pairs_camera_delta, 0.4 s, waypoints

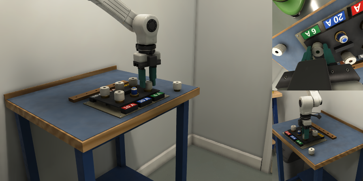R 45 -28 1049, 4 95 32, -87 19 -46, 35. Base. Camera 373, -3 -95 -32

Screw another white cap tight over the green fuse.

position x=+0 y=+0 z=+0 rotation rx=+0.0 ry=+0.9 rz=+0.3 grip=+11 | base forward=+0 left=+0 turn_left=+0.0
